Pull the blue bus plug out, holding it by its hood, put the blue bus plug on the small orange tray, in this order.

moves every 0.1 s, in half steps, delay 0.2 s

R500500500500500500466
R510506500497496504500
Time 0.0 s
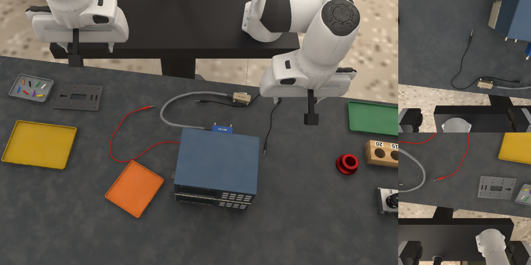C564 R439668385500600500400500497080e397609498 L566686362500600500400500497080e573612480

R526514501492492509500
R544526502485486516500
R557532500480482521500
R563538499478480522500
R567540500478480522500
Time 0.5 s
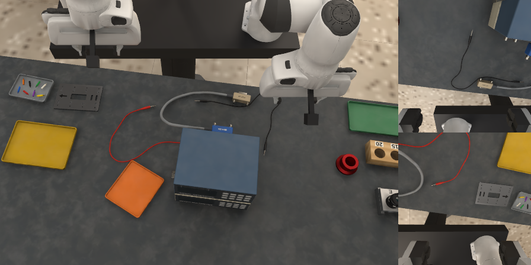C564 R446672385491599492401491490055e399609498 L566686362500600500400500497080e573612480

R567542502478480522500
R567542500478478522500
R565542500478478522500
R565542500478480522500
R565544498478480522500
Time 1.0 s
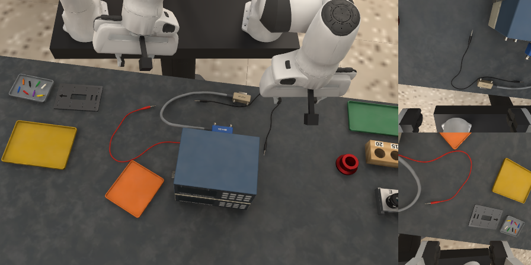C564 R464684385474591469409466475046e403609493 L566686362500600500400500497080e573612480

R565544498478478520500
R565542498478478520500
R564542497478478522500
R562544495480478523500
R560542497480480523500
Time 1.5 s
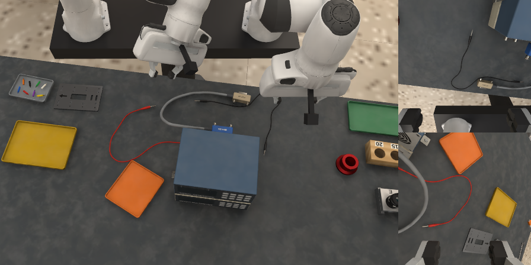C564 R482695385464576445425442469046e411612481 L566686362500600500400500497080e573612481

R560540495478480522500
R558540494478478522500
R554540494478478522500
R552538491478478522500
R553536489478480522500
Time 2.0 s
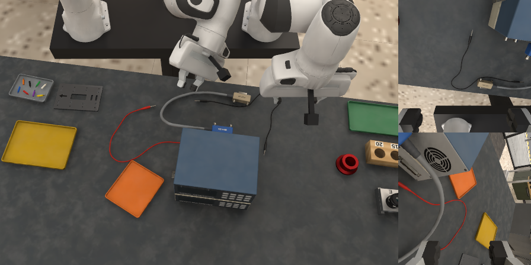C564 R498707383462554425447421470046e422620467 L566686362500600500400500497080e573612481

R549534489478480522500
R547532488478478522500
R541530487478478522500
R539530485477478524500
R538526482477478524500
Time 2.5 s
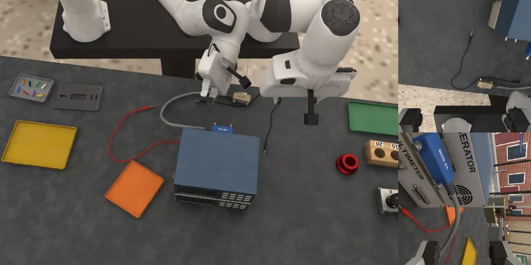C564 R512716380469530410471407479046e435630459 L566686362500600500400500497080e573612480

R534524482478478522500
R528520481478480522500
R524518480482482519500
R520514479487486514500
R511508484492492509500
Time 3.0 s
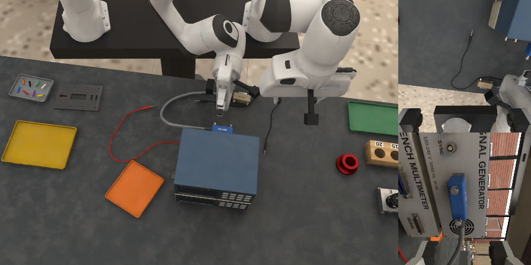C564 R522723375484505401495400495046e444641456 L566686362500600500400500497080e573612480

R503504492
hold
hold
R499500494500500500491
R498502475
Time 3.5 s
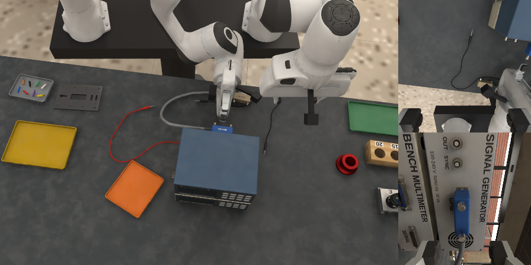C564 R524724373489500401500400500046e446644455 L566686362500600500400500497080e573612480

R498506455
R494506444
R495502446
R496500457
R495502471
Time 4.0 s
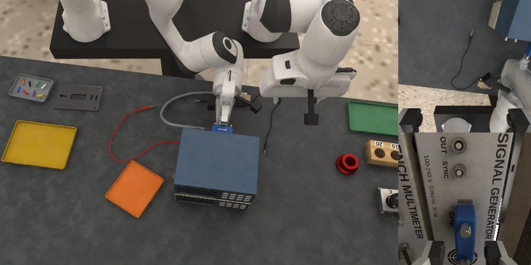C564 R524725363488500401500400500037e446647452 L566686362500600500400500497080e573612481

R499500486
R501498496
hold
R500500500500500500463
R500500500
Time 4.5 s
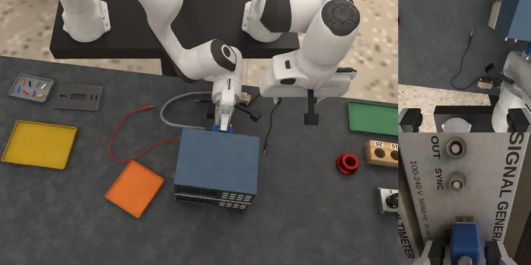C564 R523725357488500401500400500037e446649449 L566686362500600500400500497080e573612480

hold
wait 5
R501500506
R502500513
R503500519
R503500527
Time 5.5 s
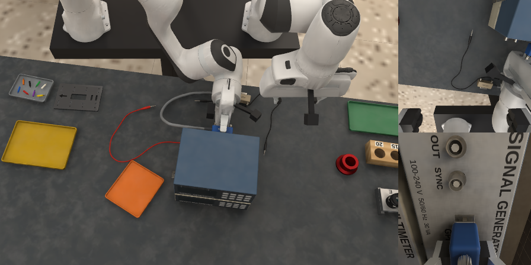C564 R523725357488500401500400500020e446649449 L566686362500600500400500497080e573612481

R505500540
R506500548
R506500544
R500500522
R499500514
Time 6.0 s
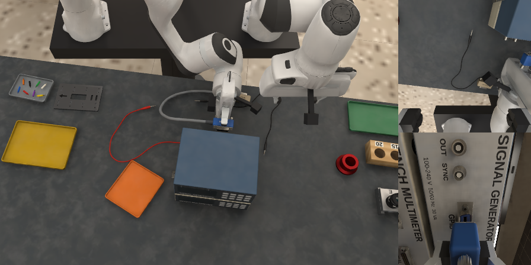C564 R524725364489500401500400500020e446647452 L566686363500600500400500497080e573612480

hold
R502498500
hold
R500496500500500498500
R493484505505506495500
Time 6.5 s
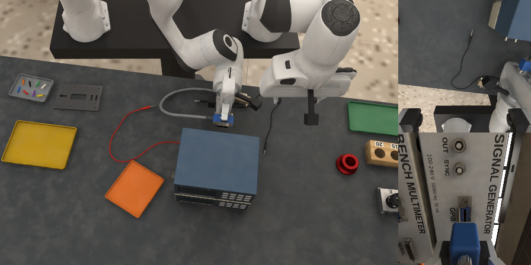C564 R524725367488500401500400500020e447646453 L566686362500600500400500497080e573612480

R484468509510514492500
R476454512513522486500
R468450508515526482500
R463448503518526481500
R462450499518528481500
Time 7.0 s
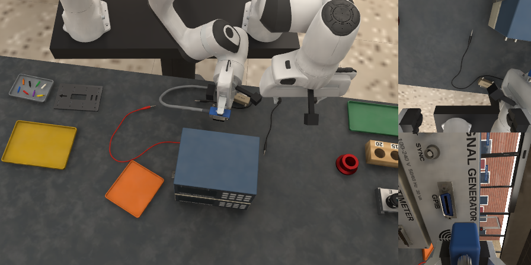C564 R520718369477509403491401493020e444641455 L566686362500600500400500497080e573612480

R458454494518528481500
R457460490516526480500
R452462485516526479500 L500500500
R453466481516526479500
R450470475516524479500
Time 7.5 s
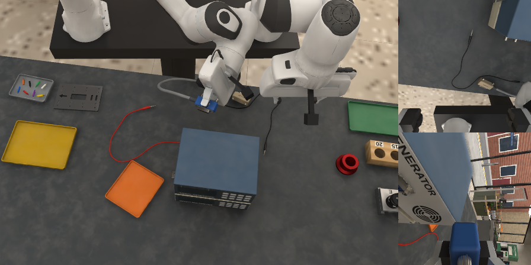C564 R509705368459529414469406483020e436633457 L566686362500600500400500497080e573612480

R446476470516524477500
R443480465517524475500
R444484461517522475500e462488487
R441492457517520475500
R438498452517518475500
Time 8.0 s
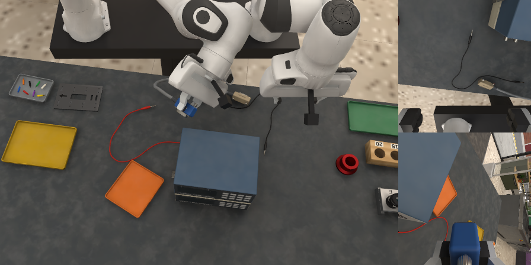C564 R494698360450552431444420480020e427627457 L566686362500600500400500497080e573612480

R438504448517516473500
R435512444518514471500
R431524441518512471500
R434532439519512471500
R436542438519510471500
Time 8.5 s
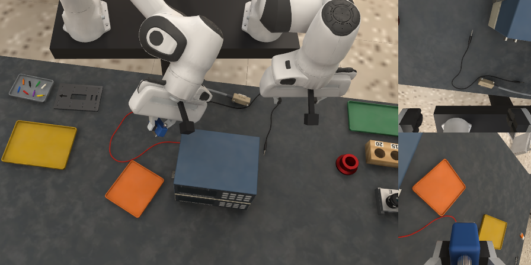C564 R478699347456572447424438479020e417626453 L566686362500600500400500497080e573612480

R438550436519506471500
R440558440519504473500
R445564443519504475500
R450572448519502475500
R454578451519500475500
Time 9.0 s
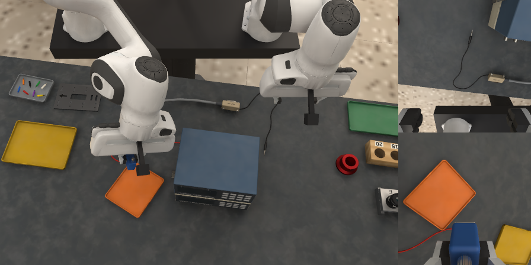C564 R459713329476591467408468477020e408632442 L566686362500600500400500497080e573612481

R457582456520500477500
R462584461520500481500
R473572469512500488500e479560462
R482554478
R494526491500500498500
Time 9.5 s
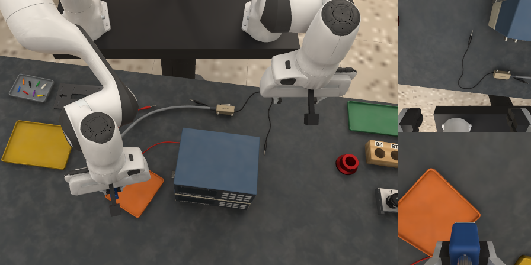C564 R447734316495599484404491474020e400647428 L566686362500600500400500497080e573612481

R498508500
hold
R500500500
hold
hold
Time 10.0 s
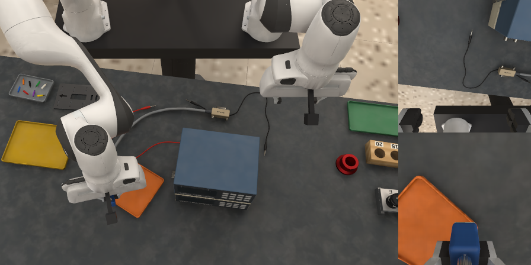C564 R446739314497599484404493474020e398653425 L566686362500600500400500497080e573612480

R512512512500492500500
R526526525500482500500
R531536530502476500500
R528540527502474498500
R520542522500472498500
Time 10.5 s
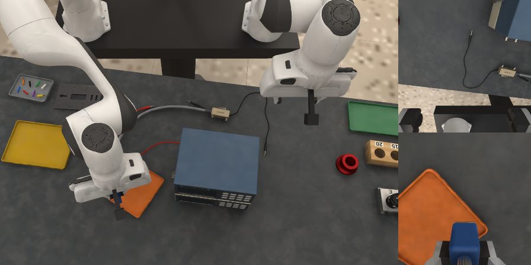C564 R450743318498599484406492466020e398653425 L566686362500600500400500497080e573612480

R516540515500472498500
R511532508500482498500
R503524505500492500540
R500510502500496500540
R502502500500500500540
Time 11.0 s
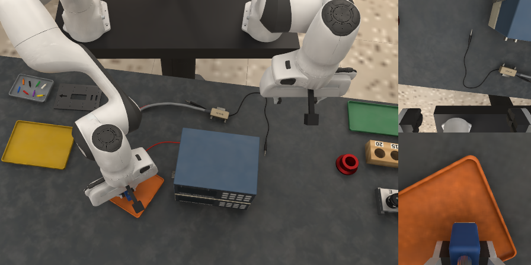C564 R454754322502599484416493446020e397656423 L566686362500600500400500497080e573612480

R500502500500500500540
R500502500500500500540
R498502500502500500540
R500502500502500500540
R500502500500500500540
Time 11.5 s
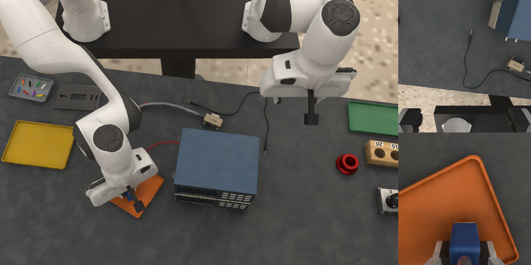C564 R454755322502599484417493445020e398656423 L566686362500600500400500497080e573612480

R500502502500500500540
R500500500500500498529
hold
R500500500500500500500
hold
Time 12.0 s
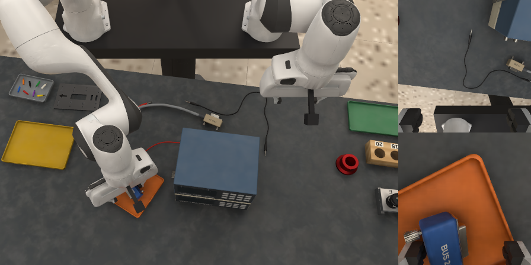C564 R454755322502599485417493445072e397657423 L566686362500600500400500497080e573612480

hold
hold
R500482500
R500462500
R500438502
R499428504
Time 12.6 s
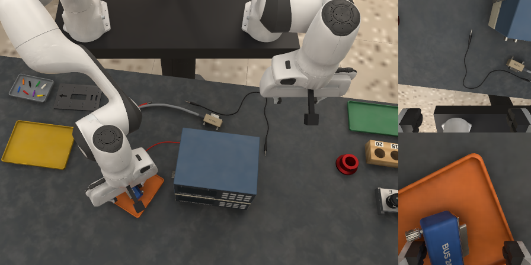C564 R454755322502599485417493445072e397656423 L566686362500600500400500497080e573612480

R499422506e488462520
R501424508
R499436508
R499452506
R499476504
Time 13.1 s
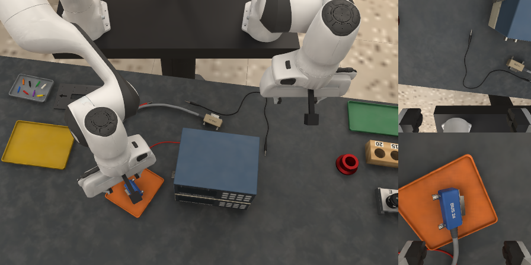C564 R454734324502599484417493445072e395646429 L566686362500600500400500497080e573612480

hold
R500500500
hold
hold
hold
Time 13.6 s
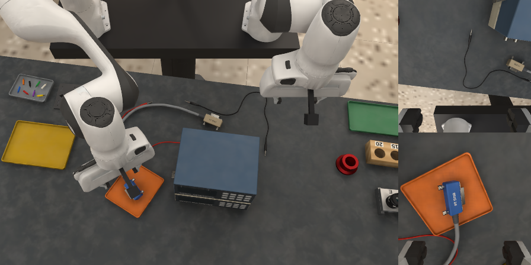C564 R454727325502599485417493445072e395643431 L566686362500600500400500497080e573612480

hold
hold
hold
hold
hold
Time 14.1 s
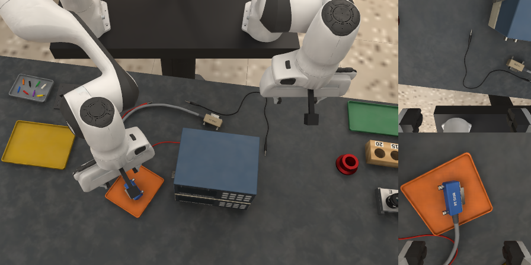C564 R454727325502599485417493445072e395643431 L566686362500600500400500497080e573612480

done
